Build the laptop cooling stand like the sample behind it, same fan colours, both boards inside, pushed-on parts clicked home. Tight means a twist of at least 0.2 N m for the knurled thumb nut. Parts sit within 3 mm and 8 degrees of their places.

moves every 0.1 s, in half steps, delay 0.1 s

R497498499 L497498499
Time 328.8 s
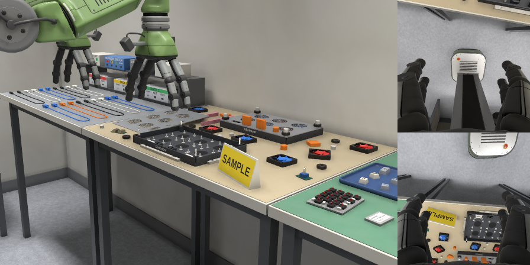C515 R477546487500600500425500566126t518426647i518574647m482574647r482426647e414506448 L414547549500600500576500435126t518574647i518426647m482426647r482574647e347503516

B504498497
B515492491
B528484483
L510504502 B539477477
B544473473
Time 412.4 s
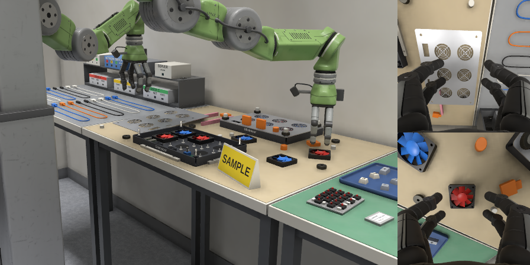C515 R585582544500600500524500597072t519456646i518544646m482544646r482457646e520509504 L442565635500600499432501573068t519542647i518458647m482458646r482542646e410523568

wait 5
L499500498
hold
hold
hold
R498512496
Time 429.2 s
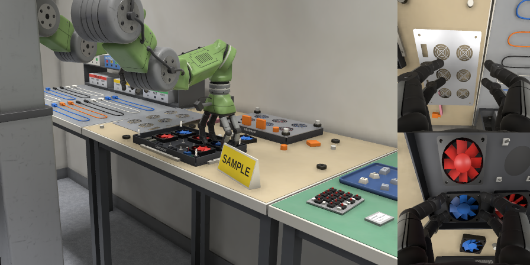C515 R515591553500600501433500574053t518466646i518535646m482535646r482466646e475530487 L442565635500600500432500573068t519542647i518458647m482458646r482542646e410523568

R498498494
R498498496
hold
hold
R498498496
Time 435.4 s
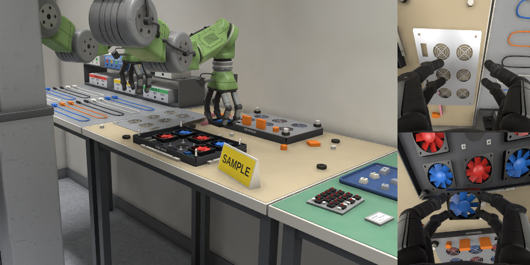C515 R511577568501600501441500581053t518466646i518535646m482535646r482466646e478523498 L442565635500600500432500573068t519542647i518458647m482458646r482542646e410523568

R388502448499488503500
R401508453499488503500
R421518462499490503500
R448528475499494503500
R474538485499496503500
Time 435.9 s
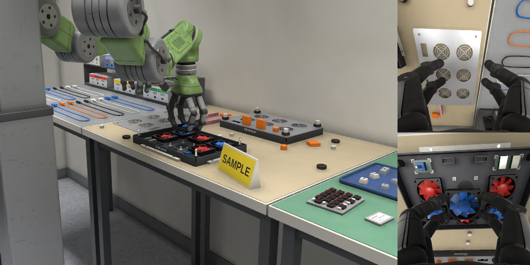C515 R489581558501600501434500575053t518466646i518535646m482535646r482466646e469525483 L442565635500600500432500573068t519542647i518458647m482458646r482542646e410523568

R491534493498496501500
R497518497
hold
hold
hold
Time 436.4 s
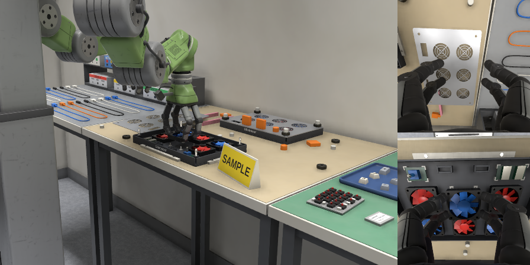C515 R487585557501600500433500574053t518466646i518535646m482535646r482466646e468527482 L442565635500600500432500573068t519542647i518458647m482458646r482542646e410523568

R499508498
R501518497500502500500
R501520497
R500518500
R499516498
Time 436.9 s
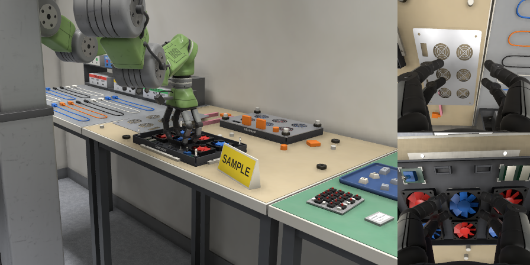C515 R488589557500600500433501574053t518466646i518535646m482535646r482466646e468528482 L442565635500600500432500573068t519542647i518458647m482458646r482542646e410523568

R499512498
R498508496
R498502496
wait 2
R498508496
R498514496
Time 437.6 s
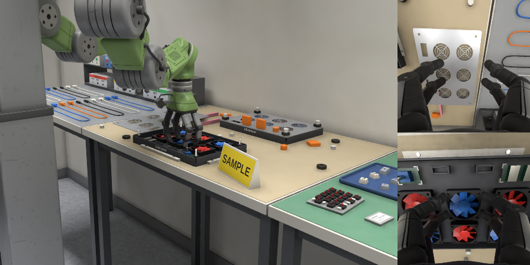C515 R488591557500600500433500574053t518466646i518535646m482535646r482466646e468528482 L442565635500600500432500573068t519542647i518458647m482458646r482542646e410523568

R498518496
R498524496
R498528496
R498532496
Rt500533489i500454481m500455481r500546481
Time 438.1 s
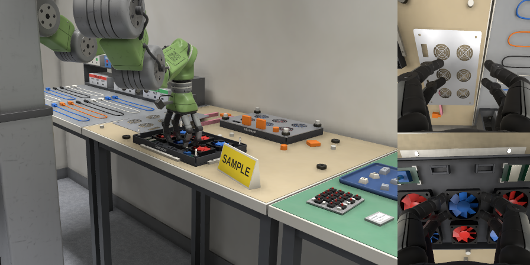C515 R488591558501600501433500574053t518465646i518534645m482534645r482465646e468529483 L442565634500600500432500573068t519542647i518458647m482458646r482542646e410523568

Rt500534488i500454480m500454480r500547480
R498522494i500453479m500453479r500548479
R498512494
R498506494
R498498494
hold
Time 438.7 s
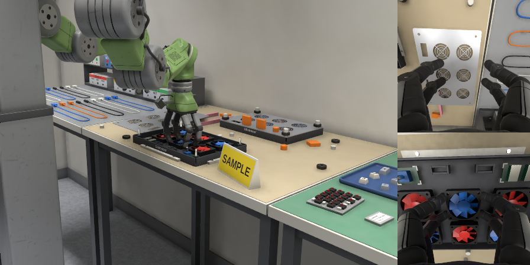C515 R488591557500600500433501574053t518465646i518534645m482534645r482465646e468528483 L442565635500600500432500573068t519542647i518458647m482458646r482542646e410523568

R498498496
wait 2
Rt500527492i500463487m500463487r500538487
Rt500509499i500486498m500486498r500514498
Rt500499500i500500501m500500501r500500501
Rt500499500i500501500m500501500r500499500
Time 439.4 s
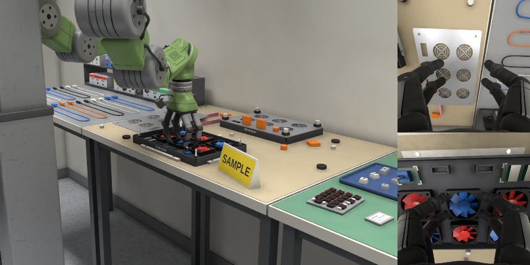C515 R488591557500600500433501574055t518464646i518535646m482535646r482464646e468528483 L442565635500600500432500573068t519542647i518458647m482458646r482542646e410523568

Rt500499500i500501500m500501500r500499500
Rt500498499i500501499m500501499r500499499
Rt500495500i500505500m500505500r500496500
Ri500506500m500505500r500495500
Ri500504500r500496500
Ri500502500
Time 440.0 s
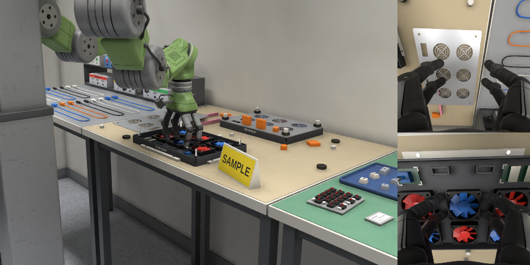C515 R487591557500600500433501574067t518458646i518541646m482541646r482459646e468528482 L442565635500600500432500573068t519542647i518458647m482458646r482542646e410523568

R499496498
R501480497
R504460498
R519438498503500501500
R541428500503500503500
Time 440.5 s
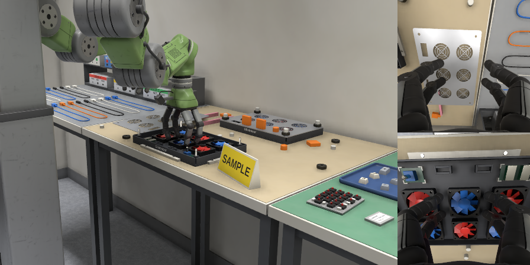C515 R488585557500600500433500574068t518458646i518542646m482542646r482458646e469526482 L442565635500600500432500573068t519542647i518458647m482458646r482542646e410523568

R572440501509498507500e520490515
R598460505516498511500e528500519 Le501502502
R611472504517500510500
R613474505517500510500
R613476504517498508500
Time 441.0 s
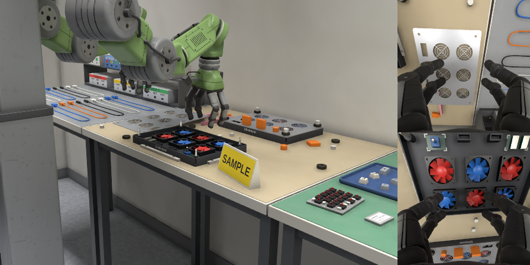C515 R510573559493599511433487573068t518458646i518542646m482542646r482458646e477524488 L442565635500600500432500573068t519542647i518458647m482458646r482542646e410524568

R611476504517498508500
R599478503516500506500
R584484503513500505500
R555502500508500503500
R528516499504500500500
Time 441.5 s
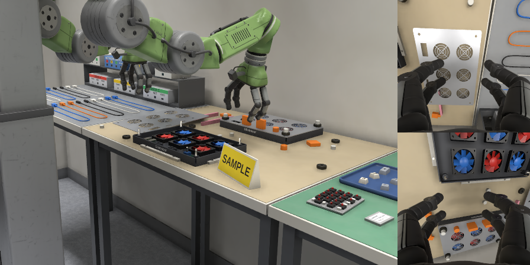C515 R536568561485596524434472570068t518458646i518542646m482542646r482458646e491521494 L442565635500600500432500573068t519542647i518458647m482458646r482542646e410524568

R508516499
hold
hold
hold
B500501500
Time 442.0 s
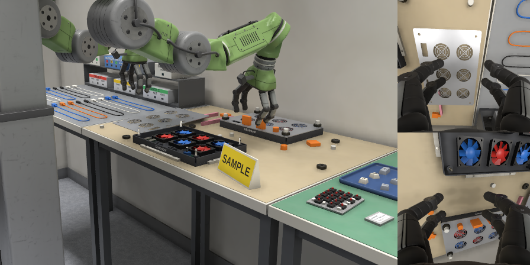C515 R538571561485596525434471569068t518458646i518542646m482542646r482458646e491522494 L442565635500600500432500573068t519542647i518458647m482458646r482542646e410524568

B503509500
B506522499
B510534498
B510537498
B508529499
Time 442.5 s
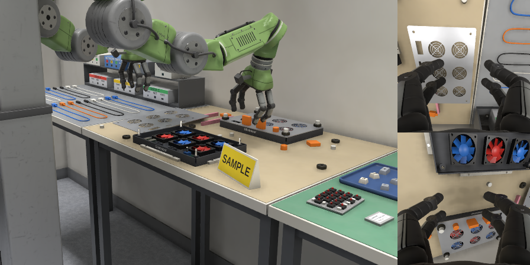C515 R535571569485595526434471569068t518458646i518542646m482542646r482458646e486522505 L439564643500600500432500574068t519542647i518458647m482458646r482542646e405524579

B504514500
hold
hold
L508490483503502501500
hold
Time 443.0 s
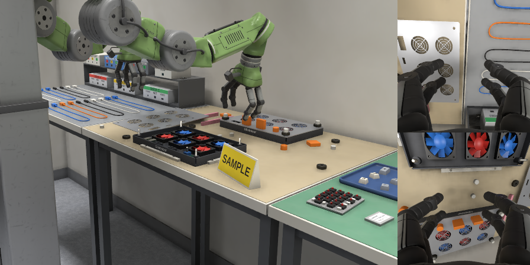C515 R532571575485596525434471570068t518458646i518542646m482542646r482458646e484522508 L436565649500600500432500574068t519542647i518458647m482458646r482542646e403524582

hold
hold
L495502504
hold
hold
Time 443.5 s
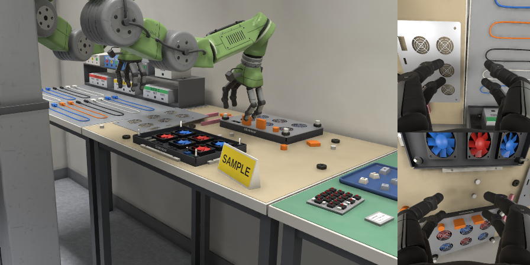C515 R531571576485596525434472570068t518458646i518542646m482542646r482458646e484522508 L435565650500600500433501574068t519542647i518458647m482458646r482542646e403524582

hold
R488498512t500495500i500505500m500506500r500495500 L505502507502518499500t499505500i500494500m500494500r500506500
R471500530t500489500i500511500m500511500r500489500 L510510518502540499500t499508500i500492500m500492500r500508500
R455500548t500485500i500516500m500516500r500484500 L516518528502564499500
R444500561t500483500i500518500m500518500r500482500 L522520532504580498500t500503500
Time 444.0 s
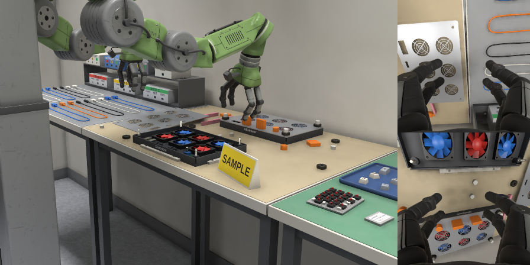C515 R528571578485596525434471570083t518450646i518549646m482549646r482451647e482522510 L437566651500600501449500586080t518548647i518452647m482453647r482548647e405523585

R434498570t500483500i500518500m500518500r500482500 L525520533504588498500
R428498575t500484500i500516500m500516500r500484500 L526520535506590498500
R427498577t500489500 L524520535506590499500
R427500579 L524520535506590499500
R427498579t500499500 L523520534506588499500
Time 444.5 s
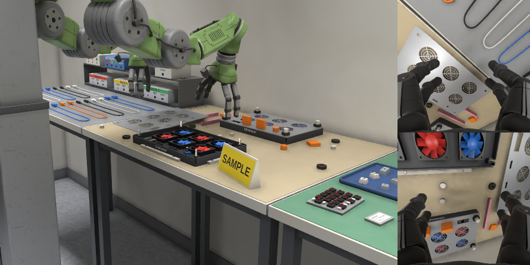C515 R510571598485596525434472570126t518426646i518574646m482574646r482426647e478520519 L444572661502600502526497596083t518550647i518450647m482451646r482550646e409521592

R427498579 L522522530506582499500
R427500577503500501500 L514526518506560499500
R427498577 L508526508504538500500
R428498575 L502516499
R430498574 L499504498502504499500
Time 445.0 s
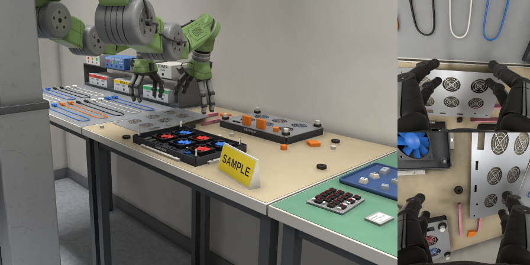C515 R491571620485596525434471570126t518426646i518574646m482574647r482426647e474516533 L448579667504600504573494568083t518550647i518450647m482451646r482550646e411521595

R437498566
R449500555
R469512533 L500498496500500500500
R485522515
R494516502
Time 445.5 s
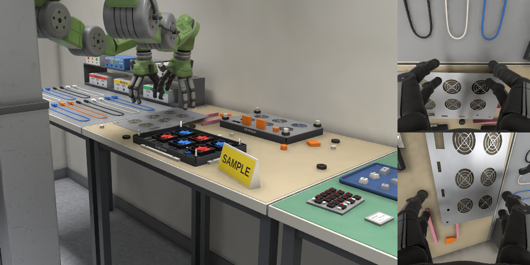C515 R478573634485596525434471570126t518426646i518574646m482574647r482426647e471511543 L448580667504600504574494567083t518550647i518450647m482451646r482550646e411521595

hold
hold
hold
hold
hold
R501506497e502490504 L499506498e502490504
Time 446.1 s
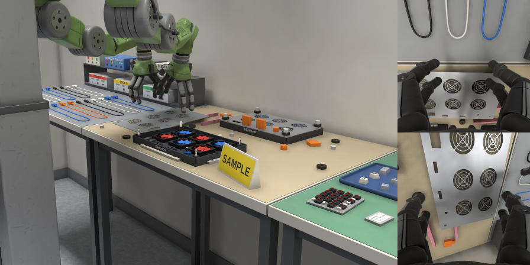C515 R477575635485595526434471569126t518426646i518574646m482574647r482426647e471512543 L448580667504600504574494567083t518550647i518450647m482451646r482550646e411521595

R501516497e502488504 L500514500e502496504
R502524499e503500507 L500522500e502498504
R502530499 L500530500
R501528502 L501528502
R500528500 L500528500
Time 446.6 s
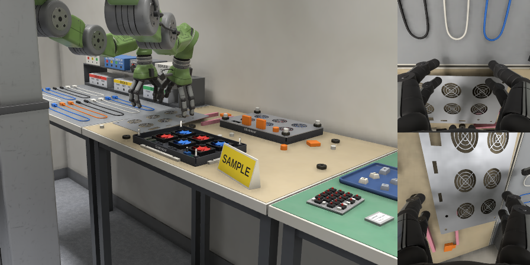C515 R478580635485595526434471569126t518426646i518574646m482574647r482426647e471512544 L448584667504600504574494567083t518550647i518450647m482451646r482550646e411521596

R499524498 L501524497
R500520496 L501520497
R500516496 L499516498
R501512497 L499512498
R499508498500502500500
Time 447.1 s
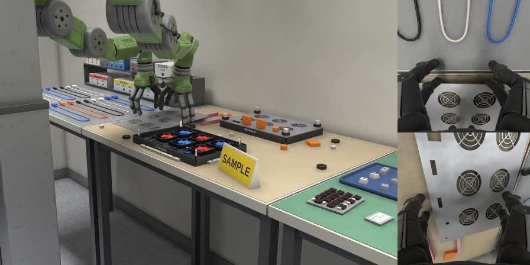C515 R478587635485595526434471569126t518426646i518574646m482574647r482426647e471513545 L448591668504600504574494567083t518550647i518450647m482451646r482550646e411523596

L501500497
hold
hold
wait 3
L499496498
hold
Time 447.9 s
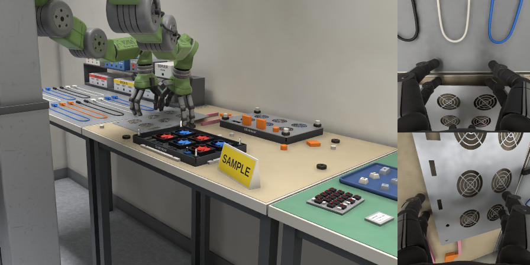C515 R478588636485595526435471570126t518426646i518574646m482574647r482426647e471513545 L449592668504600504574494567083t518550647i518450647m482451646r482550646e411523596

hold
L498498496
hold
R498498496 L500498496
R496498500 L504498494
R493498505 L507498491
R492498506 L508498488
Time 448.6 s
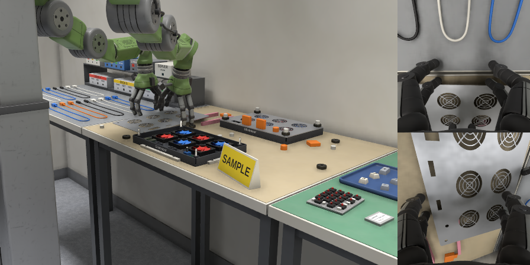C515 R477588636485595526435471570126t518426646i518574646m482574647r482426647e471513545 L449592667504600504574494567083t518550647i518450647m482451646r482550646e411523596

R492498506 L506500489
R493498505 L506500489
R493496505t501502501 L506500489
R494498502t501504502r500504502 L507502491
R494496502t501506503r500506503 L505502491
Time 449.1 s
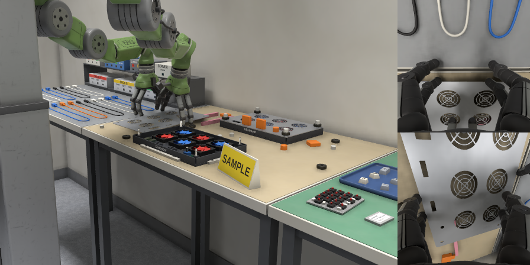C515 R476588638486596525435472570126t519421644i518574646m482574647r482421644e470511547 L450592666504600505574494567083t518550647i518450647m482450646r482550646e411523595

Rt500508503r500508503 L504500489
R496494502t500509504r500510504 L502496490
R496490502t500510504r500511504 L503494492m500500501
R494486502t500511504r500512504 L503492492
R494482502t500512504r500512504 L505488491
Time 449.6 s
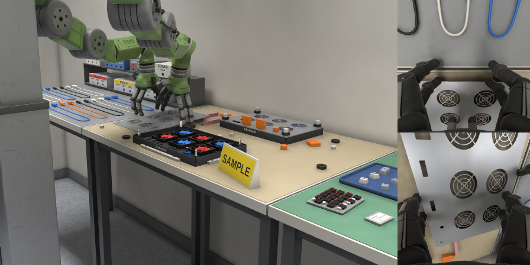C515 R476587638486596525435472570126t519422645i518574646m482574647r482422645e470511547 L450591666504600505574494567083t518550647i518450647m482450647r482550646e411523595

R494482502t500512504r500513505 L504488489m500499500r500501500
R494482502t500512504r500513505 L505488491
R495484504t500513504r500513505 L505490491r500501501
Rr500514505
R493492505t500513504 Lm500499499r500502500
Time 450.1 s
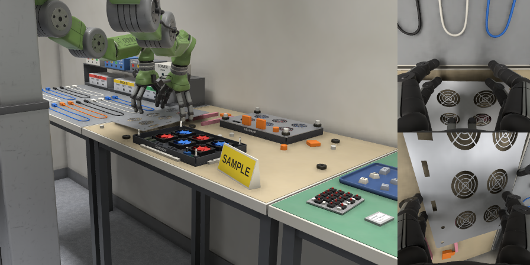C515 R476585637486596524434472570126t519424646i518574646m482574647r482424646e470511547 L450589666504600505574494567083t518550647i518450647m482450647r482549647e411523594

Rr500514505
Rt500513505r500514505
R493486505503500503500t500513505 L504492489495500498500
R493472505502500506500t500514505r500515505 L504478489491500495500
R496456506501500506500 L505464491484500494500
R495442504500500509500t500514504r500515505 L507452491479500492500
